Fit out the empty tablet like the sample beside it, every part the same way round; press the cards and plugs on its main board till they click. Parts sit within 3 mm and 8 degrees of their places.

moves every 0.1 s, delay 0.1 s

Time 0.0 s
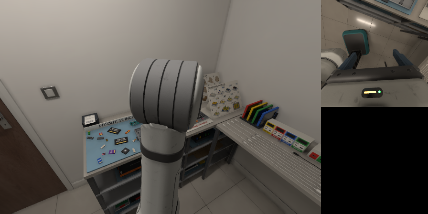C532 R528620376500600500564500577110e505521295 E450532

hold
B500500494
B500500479
B500500458
R501500500 B500500441
B500500433
R501500500 B500500439
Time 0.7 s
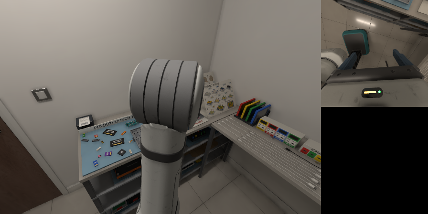C532 R528620376500600500564500577110e505521295 E450532

B501500456
B505500469
R499500500 B513500471
B524500464
B534500453
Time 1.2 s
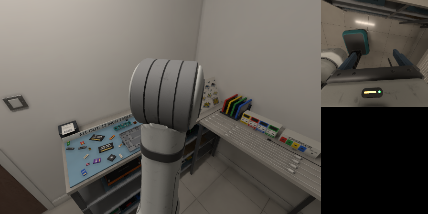C532 R528620376500600500564500577110e505521295 E450532

B543499441
B549499429
R501500500 B553497420
B555497415
B553496415
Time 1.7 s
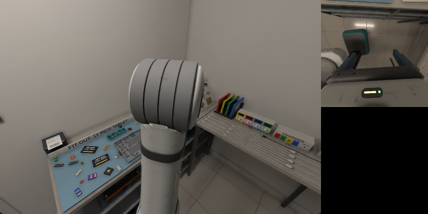C532 R528620376500600500564500577110e505521295 E450532

B549495419
B542495426
R501500499 B534493439
B523493457
R500500500 B511492476
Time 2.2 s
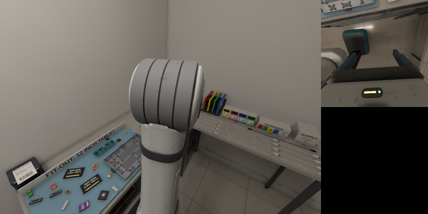C532 R528620376500600500564500577110e505521295 E450532

hold
R500500500
R499500500
hold
hold
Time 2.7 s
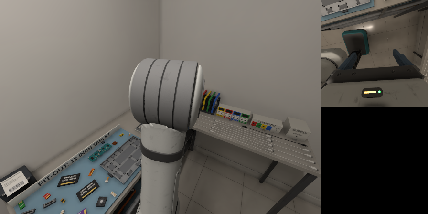C532 R528620376500600500564500577110e505521295 E450532

hold
hold
B500500500 E501500
E514509
E542525
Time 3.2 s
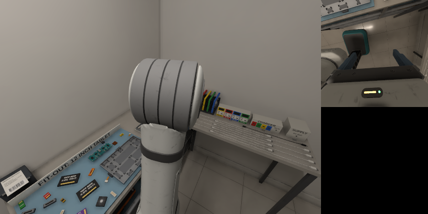C532 R528620376500600500564500577110e505521295 E450532

E576546
E602562
E610567
E595558
E564538
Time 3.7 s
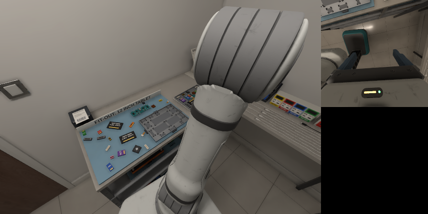C546 R584615356500600500589500546110e531516291 E473546

hold
hold
hold
hold
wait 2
R494502505500500500488
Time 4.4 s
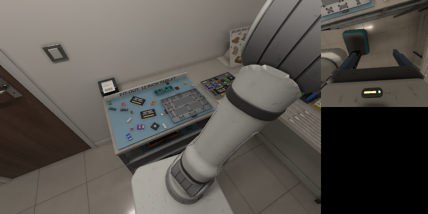C551 R603613342500600500595500530110e540514287 E483552

R486506512500499500476
R476510522
R468514529500499500464
R462517535500499500500
R458518537500498500460
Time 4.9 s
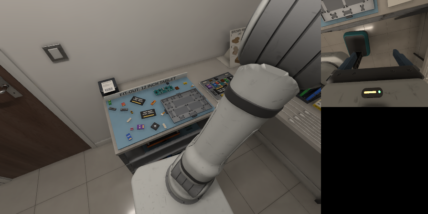C551 R597616348500600500595500531110e540514289 E483552

R457519539500498500460
R457519539501498500460
R457519539501498501460
R457519539501499501460
R457519539500499500463
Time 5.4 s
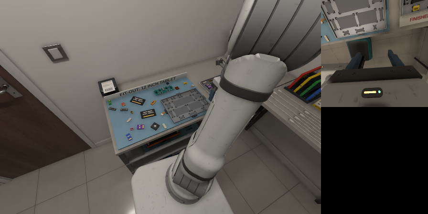C551 R574626368500600499594500534075e539516299 E483552

R457520539500498500460
R457520539
R457520539501498501474
R457521539
R457521540501498501500
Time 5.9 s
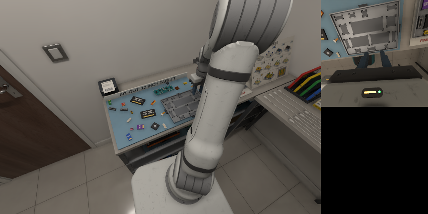C551 R552636387501600499593500537030e536521315 E483552

R457522539
R457522539500498500500
R457522539
R457523540501498500500
R457523539
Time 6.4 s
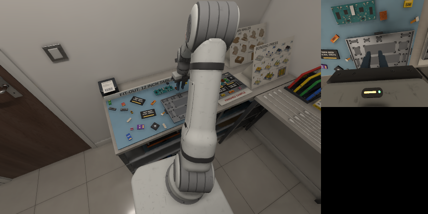C551 R530647406501600499592500539022e529531333 E483552

R458524538501498501500
R461523535
R467522531
R476517522
R484512514500499500500
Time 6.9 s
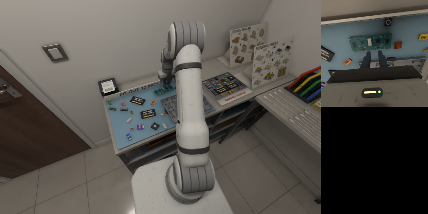C551 R510659424500600499591500541022e519545349 E483552

R493505507
hold
hold
hold
R500500500
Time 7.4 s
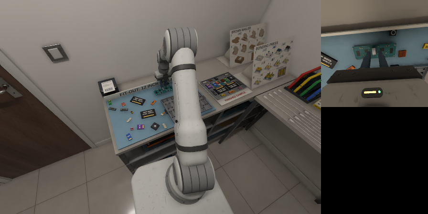C551 R506662428500600499591500542022e517550353 E483552

R499503499
R499508498
R499512498501500500500
R500514499
R500511499
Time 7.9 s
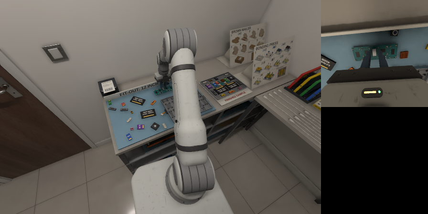C551 R506665427500600500591500542022e517550353 E483552

R500508499
hold
hold
hold
R500500500500500501486
hold
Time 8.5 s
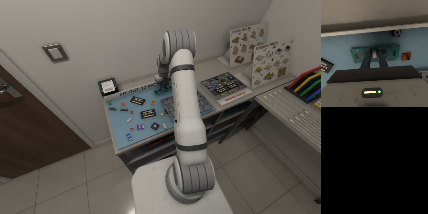C551 R506668427500600500591500542022e517552354 E483552

R500500500500500500500
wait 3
R500500500500500500497
R500499500500500500497
R500499500500500500497
R500499500500500500497
R500500500500500500497
R500498500500500500497
R500490499500500500497
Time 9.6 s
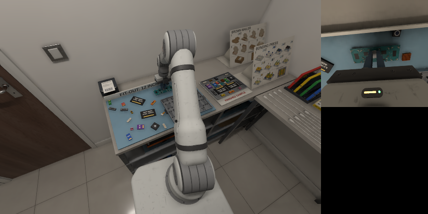C551 R505668427500600500591500542011e517552355 E483552

R501482499500500500497
R506481495500500500497
R513486490500500500497
R522493483500500500497
R530497477500500500497
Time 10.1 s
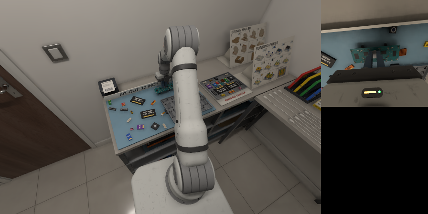C551 R508662425500600500591500542011e518548351 E483552

R536499472499500500497
R539499470499500500497
R540500469500500500497
R540502469500500500497
R537504472500500500497
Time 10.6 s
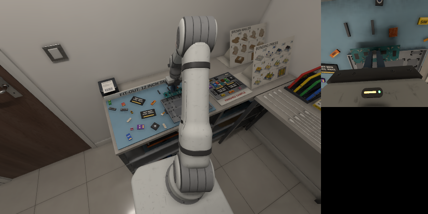C551 R523661414500600500591501542011e527539344 E483552

R532507476500500499497
R523509483500500499497
R514509488499500500497
R507506495499500500497
R503503498500500500497
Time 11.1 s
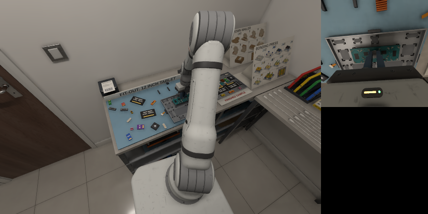C551 R539664402500600500591500542011e534536340 E483552

R500500500500500499497
R499499499500500500497
R499499500500500500497
R500502500500500500497
R500506500500500500497
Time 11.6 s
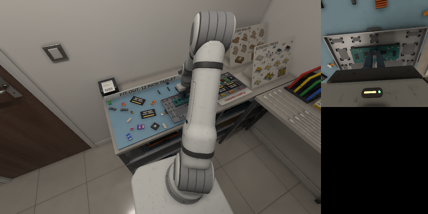C551 R540665401500600500591500542011e534536340 E483552

R500509499500500500497
R501508499500500500497
R501505500500500500497
R500503500500500500497
R500503500500500500497
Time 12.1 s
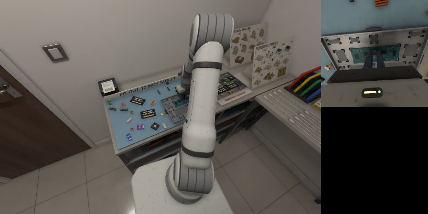C551 R540668401500600500591500542011e535538342 E483552

R500501500500500500497
R500500500500500500504
hold
hold
R500500500500500500510
R500500500500500500505
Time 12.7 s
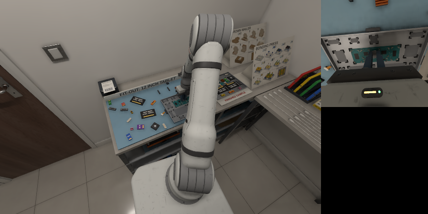C551 R540669401500600500591500542011e535538342 E483552

hold
hold
hold
hold
hold
hold
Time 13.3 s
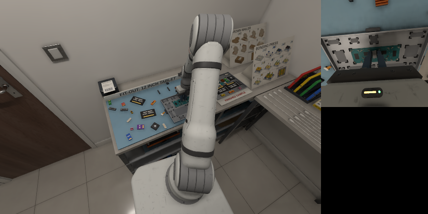C551 R540669401500600500591500542016e535538342 E483552

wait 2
R500491500
R498482500500500500512
R491480499500498500500
R481486499500495500524
R466494500500490500500
R454498500500486500523
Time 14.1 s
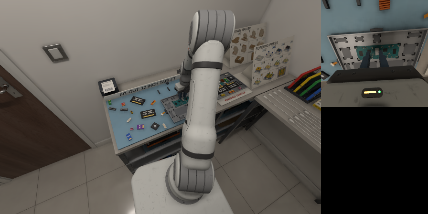C551 R536663401500600500589500545029e532535339 E483552

R444500499500484500500
R440500499500483500517
R438500500500482500500
R437500500500482500500
R437500500500482501500
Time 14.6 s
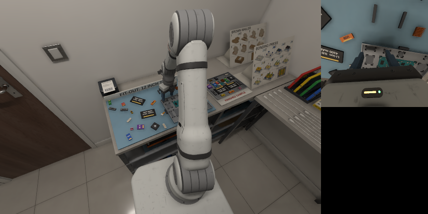C551 R510663401501600500574500567064e519535338 E483552

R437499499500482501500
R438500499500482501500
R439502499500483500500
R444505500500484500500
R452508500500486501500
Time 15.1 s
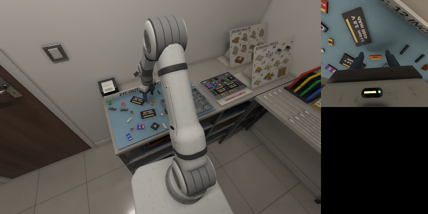C551 R481663400500600500552500585064e503539339 E483552

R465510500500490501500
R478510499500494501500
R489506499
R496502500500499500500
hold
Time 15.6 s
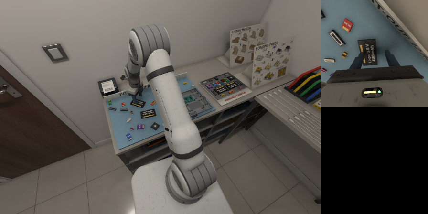C551 R463667400500600500536500593064e494544340 E483552

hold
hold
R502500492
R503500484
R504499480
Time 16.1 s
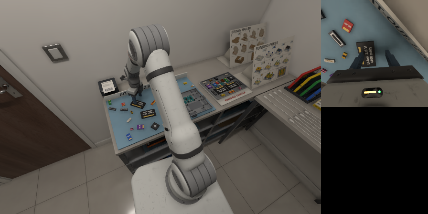C551 R462667399500600500535500594064e494544340 E483552

R503499483
R502500490
hold
hold
hold
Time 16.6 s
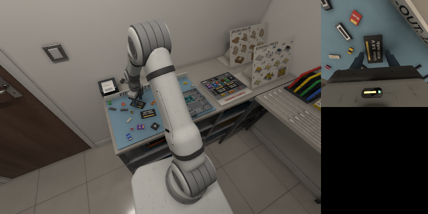C551 R463667392500600500535500594064e495541337 E483552

R500505500
R500510500
R500511500
R500507500
hold
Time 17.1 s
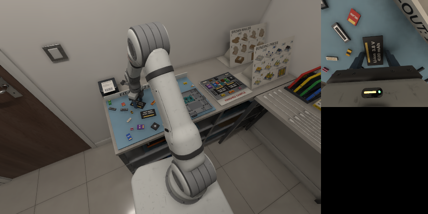C551 R464671392500600500535500594064e494542338 E483552

hold
R500499500500500500483
hold
hold
hold
hold
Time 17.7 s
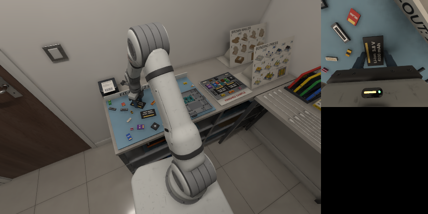C551 R463671393500600500535500594054e494543338 E483552

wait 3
R500488499
R502477499500501500500
R508474499500506501500
R518481499500513500500
R532491499500522500500
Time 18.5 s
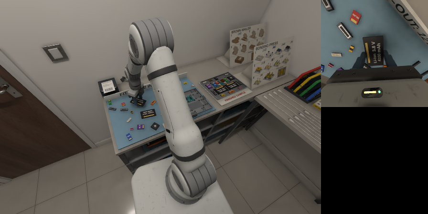C551 R465664392500600500538500592053e496539335 E483552

R543496499500530500500
R553499498500536500500
R557499498500539500500
R558500497500541499500
R558499498500541499500
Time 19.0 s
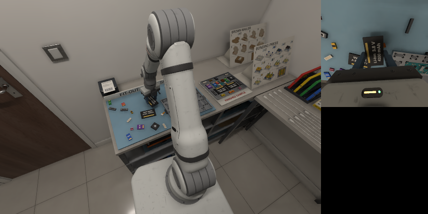C551 R489662392499600500583501555053e508534333 E483552

R558500498500541499500
R559499498500541500500
R559500498500541500500
R558499498500541500500
R558500498500540499500
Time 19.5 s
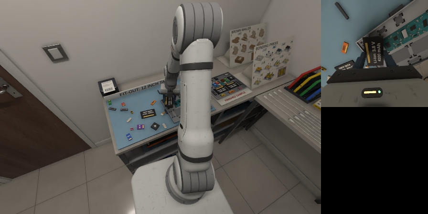C551 R518662391499600500599500487053e522531333 E483552

R559499498500540499500
R559500498500541499500
R557501499500540500500
R552504499500537500500
R545507499500532500500
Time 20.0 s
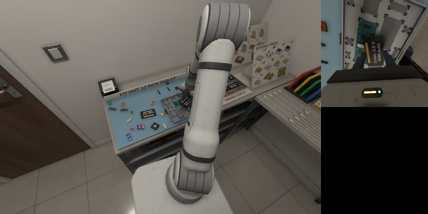C551 R547662391499600500568500426053e536531332 E483552

R533509498500523499500
R522509499500515499500
R510506500500507499500
hold
R500500500500500500500
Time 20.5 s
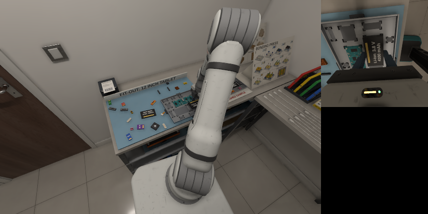C551 R559666390500600500542500409053e544534335 E483552

hold
hold
R500503499
R499507499
R500509499
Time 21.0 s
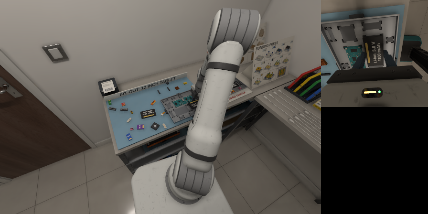C551 R560667390500600500542500409053e545534335 E483552

R500506500
R500504500
R500503500
hold
R500501500
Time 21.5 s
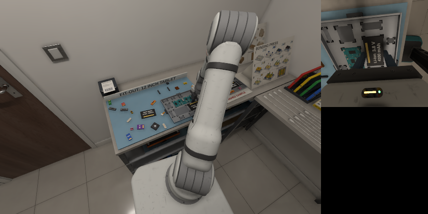C551 R559670390500600500542500409053e545535337 E483552

hold
hold
R500500500500500500510
R500500500500500500504
hold
hold
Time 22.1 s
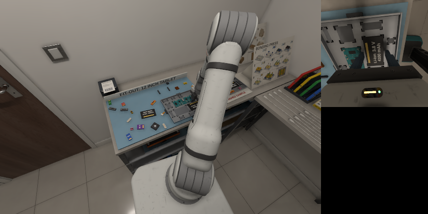C551 R559670390500600500542500409063e545536337 E483552

hold
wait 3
R500490499
R499481499500500500507
R492479498
R483486497500501500500
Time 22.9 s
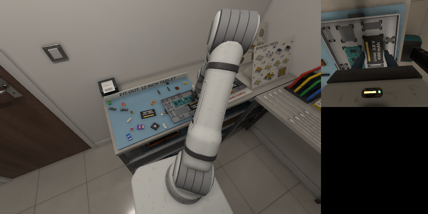C551 R559666390500600500542500409057e545534335 E483552

R470493494500502500500
R460497492500502500500
R451499489500503500500
R447500489500503500500
R445500488500503500500
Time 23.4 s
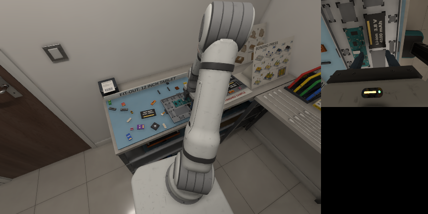C551 R546662387500600500540500408064e536530331 E483552

R445500487500503501500
R445500488500503501500
R445500488500503501500
R445500488500503500500
R445500488500503500500
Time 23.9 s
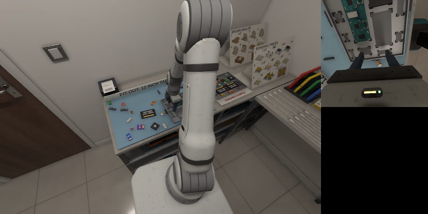C551 R516662380500600500534500406064e522527327 E483552

R445500489500503501500
R446502489500503501500
R451505490500503501500
R457508491
R469510493499502501500
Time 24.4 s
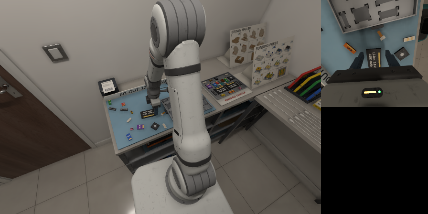C551 R492663375501600500530500405064e509528325 E483552

R480510495
R490506498
hold
hold
hold
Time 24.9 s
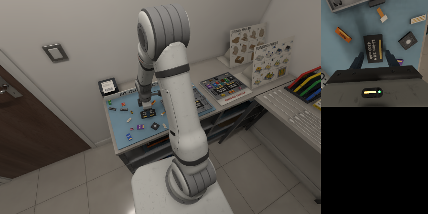C551 R480667372500600499528499404064e503530327 E483552

R500506500
R500511500501500500500
R500511499
R500506499
hold
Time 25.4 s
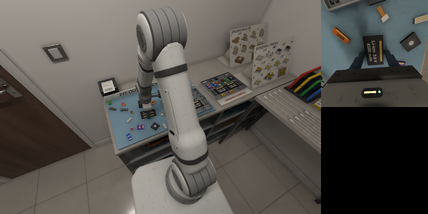C551 R480670372500600500528500404064e502532328 E483552

hold
R501500500500500500483
hold
R500500500
hold
hold
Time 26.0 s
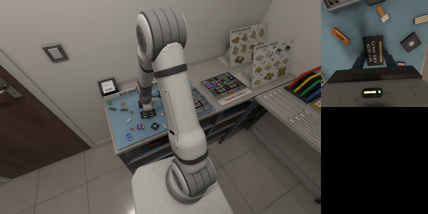C551 R480671372500600500528500404054e502532329 E483552

hold
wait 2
R500488500
R501476500500499500500
R504474501500493500500
R509482501500486500500
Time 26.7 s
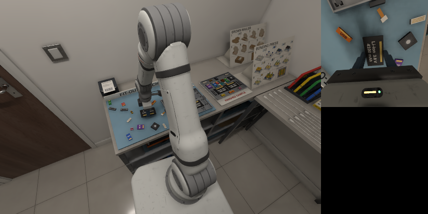C551 R480666372500600500528500404053e504530326 E483552

R515491502499475499500
R521496502500466499500
R525499502500459500500
R527500503500456500500
R527500504500454500500
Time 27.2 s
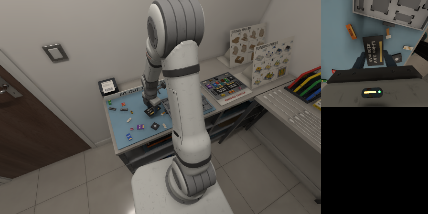C551 R490662373500600500573500432053e509527323 E483552

R527500503500453499500
R528499503500453499500
R528499503500453500500
R528500503500453500500
R528500503500453500500
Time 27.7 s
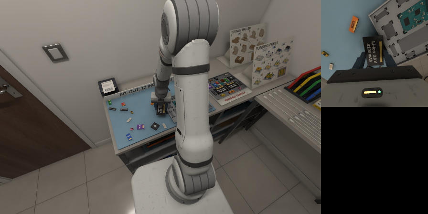C551 R503662375499600500600501505053e516526324 E483552

R528499503500453499500
R528499503500453499500
R527500503500453500500
R527500503500453500500
R528500503500454500500
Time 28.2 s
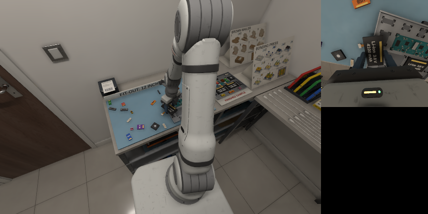C551 R517662377499600500565501576053e522526325 E483552

R528499503500453499500
R528500503500453500500
R528501503500454500500
R526505503501458500500
R522507503501463499500
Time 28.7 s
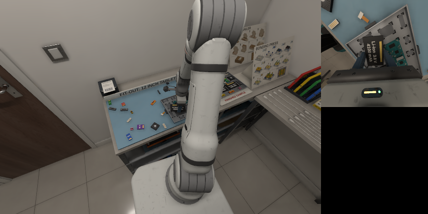C551 R531662378499600499492501600053e529526326 E483552

R515509502500473499500
R510508501500482500500
R505506500
R502502500500497500500
hold
